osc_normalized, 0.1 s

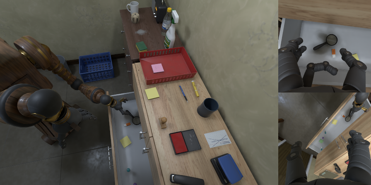R 653 31 708, 0 0 -100, 0 100 0, 126, tips 0 -75 145, 23 74 147, 0 74 147, -23 74 147. L 592 383 207, 39 40 -83, 73 -69 2, 94, tips 0 53 145, 23 -66 146, 0 -59 146, -23 22 97. Camera 940 26 1271, -27 44 -86, 83 55 2

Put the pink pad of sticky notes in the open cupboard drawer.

[0.000, 0.000, 0.000, 0.000, 0.000, 0.000, -1.00, 0.000, 0.000, 0.000, 0.000, 0.000, 0.000, 0.000, 0.000, 0.000, 0.000, 0.000, 0.000, -0.033, 0.042, 0.141, 0.009, -0.018, -0.014, -0.50, 0.000, 0.000, 0.000, 0.000, 0.000, 0.000, 0.000, 0.000, 0.000, 0.000, 0.000, 0.000]
